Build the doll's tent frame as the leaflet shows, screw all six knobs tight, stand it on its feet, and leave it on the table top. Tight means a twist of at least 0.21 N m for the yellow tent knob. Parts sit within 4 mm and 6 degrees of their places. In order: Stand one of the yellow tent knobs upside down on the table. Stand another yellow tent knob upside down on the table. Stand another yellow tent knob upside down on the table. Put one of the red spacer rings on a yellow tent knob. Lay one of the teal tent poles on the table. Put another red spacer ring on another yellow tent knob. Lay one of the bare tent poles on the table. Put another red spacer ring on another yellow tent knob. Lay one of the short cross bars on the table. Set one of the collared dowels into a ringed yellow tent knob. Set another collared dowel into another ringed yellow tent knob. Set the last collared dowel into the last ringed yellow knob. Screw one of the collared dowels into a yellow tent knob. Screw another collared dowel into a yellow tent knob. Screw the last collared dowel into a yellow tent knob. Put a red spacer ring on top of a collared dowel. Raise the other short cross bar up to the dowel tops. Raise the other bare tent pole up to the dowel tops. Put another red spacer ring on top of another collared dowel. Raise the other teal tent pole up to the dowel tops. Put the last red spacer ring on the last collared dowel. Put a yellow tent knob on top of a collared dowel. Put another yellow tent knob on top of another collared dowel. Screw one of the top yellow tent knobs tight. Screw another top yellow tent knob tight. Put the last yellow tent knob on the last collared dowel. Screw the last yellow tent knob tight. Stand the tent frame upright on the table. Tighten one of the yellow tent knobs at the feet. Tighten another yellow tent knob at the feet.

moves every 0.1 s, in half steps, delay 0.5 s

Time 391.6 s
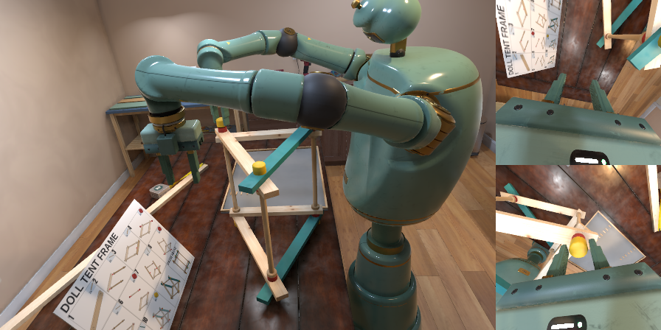C529 R467592507500600501422500562040e527541547 L457584400501600499600499492046e525539381

R501498502500388500500
R502500499500388500500
R502500499500388500500
R502500499500394500500
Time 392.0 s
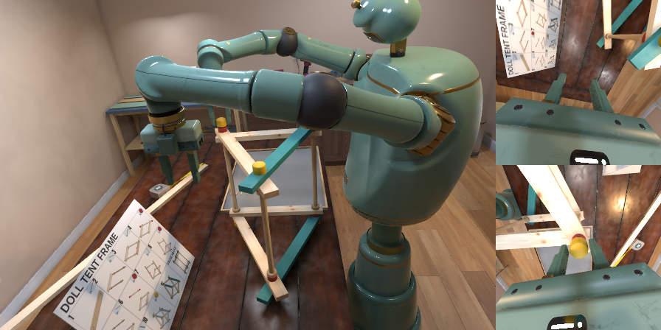C529 R467593507500600500401500484040e528540547 L457584400501600499600499492046e525539381

R500498500500434500500
R500498500500476500461
hold
hold
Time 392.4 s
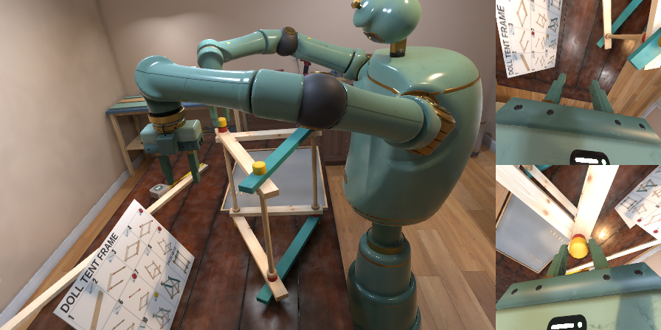C529 R467593507500600501445501416040e528540547 L457584400501600499600499492046e525539381

hold
R502500499500508500500
R502502499500546500500
R502502499500588500500
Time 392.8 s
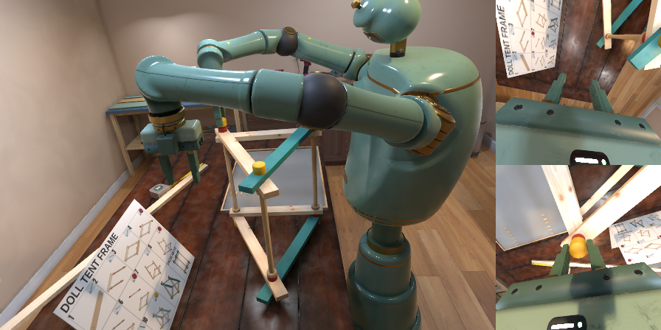C529 R467592507500600501483501402032e528540546 L457584400501600499600499492046e525539381

R502502499500610500500
R502502501500614500500
R502502501500612500500
R502502501500614500500
R502502501500614500500
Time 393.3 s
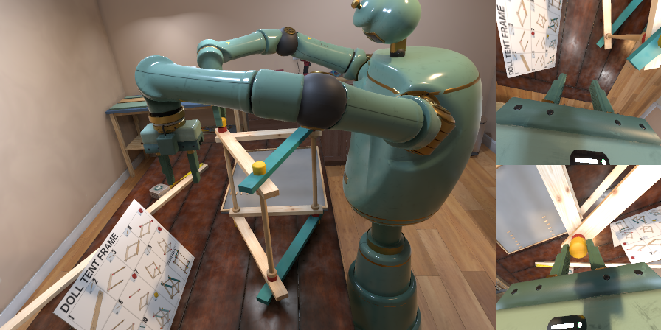C529 R467592507500600501469501405031e528540546 L457584400501600499600499492046e525539381

R502502501500614500500
R502502501500614500500
R502502501500612500500
R502502501500614500500
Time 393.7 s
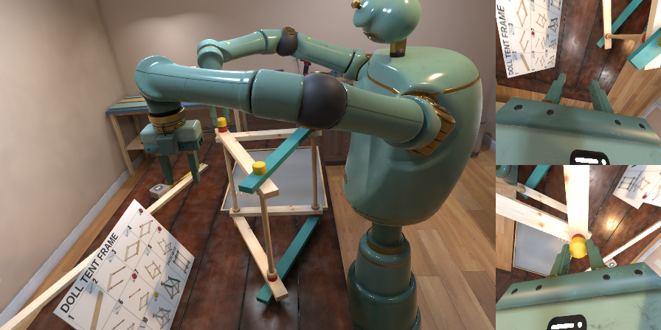C529 R467592507500600501410500457031e528540547 L457584400501600499600499492046e525539381

R502502501499614498500
R502502499499616498500
R502502499502612499500
R502502501500614500500
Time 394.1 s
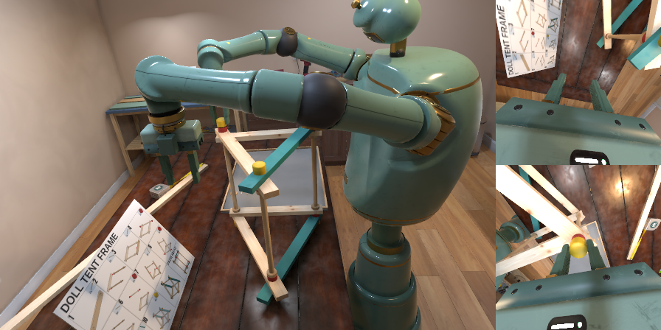C529 R467592507500600500407499537031e528540547 L457584400501600499600499492046e525539381

R502502501499614498500
R502502499499612498500
R504502499500614500500
R504502499500614500500
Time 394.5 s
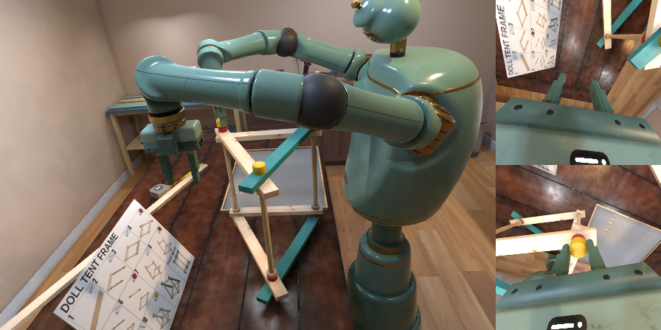C529 R467593507500600500465499594031e527541547 L457584400501600499600499492046e525539381

R502502499499614498500
R502502499499614498500
R502502499500612500500
R502502499500612500500
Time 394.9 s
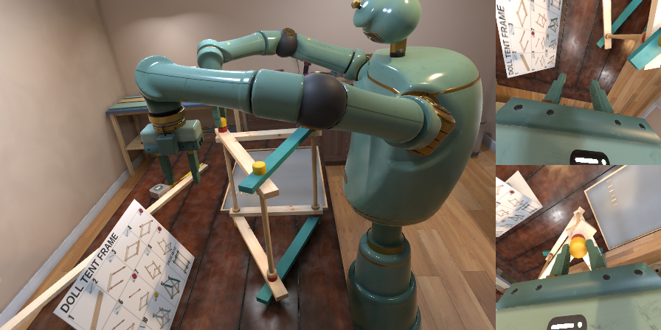C529 R467593507500600501546500589031e527541547 L457584400501600499600499492046e525539381

R502502499499612498500
R502502499499614498500
R502502499500614500500e495512505
R502502499500612500500
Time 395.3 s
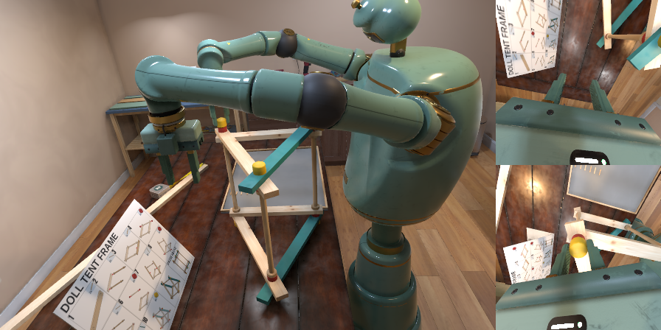C529 R467593507500600501597500526031e527541547 L457584400501600499600499492046e525539381

R502502499499604498500
R502502499499566498500
R502502499500526500500
hold
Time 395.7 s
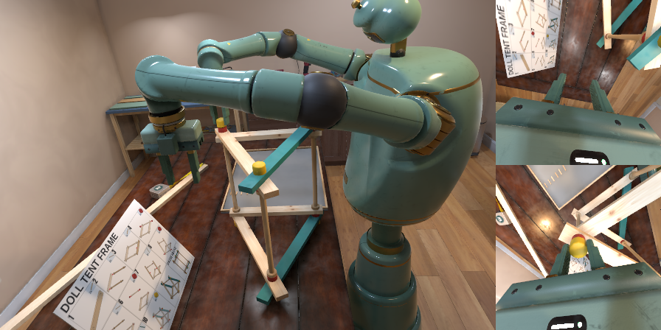C529 R467593507500600501584501446031e527542547 L457584400501600499600499492046e525539381

hold
R502502499500500500510
R502502499500500500508
hold
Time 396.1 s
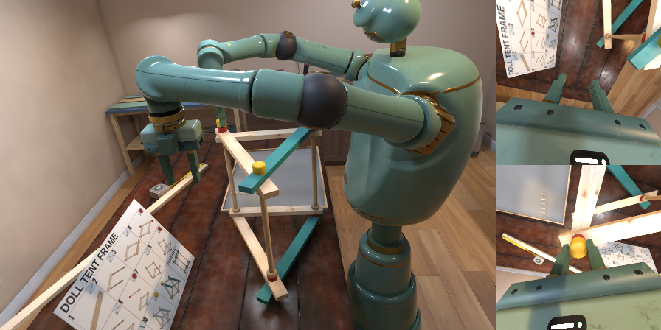C529 R467593507500600501530501405031e526544548 L457584400501600499600499492046e525539381

hold
R502498501500490500500
R502498501500452500500
R500498500500412500500
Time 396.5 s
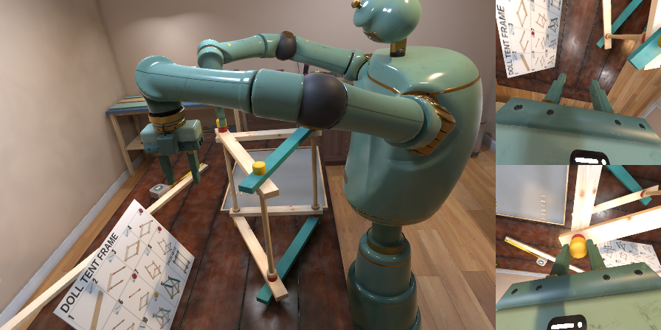C529 R467593507500600501528501404040e526544548 L457584400501600499600499492046e525539381

R500498500500394500500
R502500499500390500500
R502500499500388500500
R500498500500386500500
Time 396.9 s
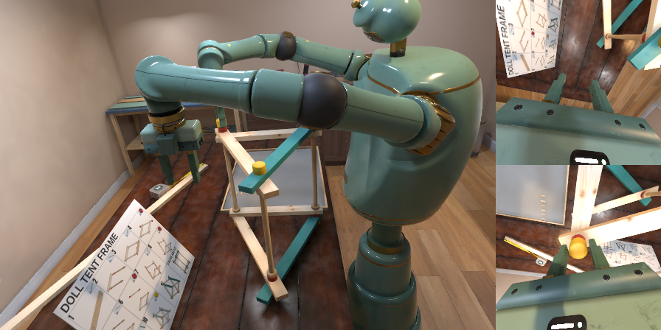C529 R467593507500600501531501405039e526544548 L457584400501600499600499492046e525539381

R500498500500388500500
R502498499500388500500
R502498501500388500500
R502498501500388500500
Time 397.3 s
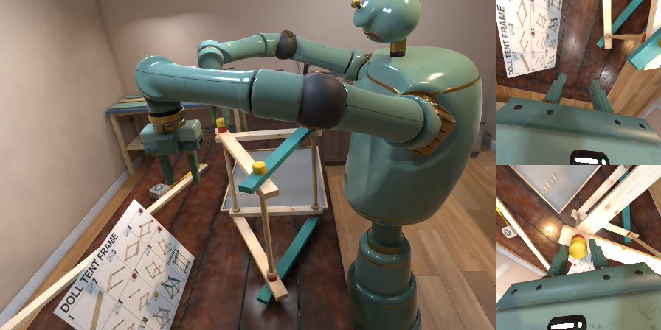C529 R467593507500600501586501448039e527543548 L457584400501600499600499492046e525539381

R502498499500388500500
R502498499500388500500
R500500500500388500500
R500500500498388501500
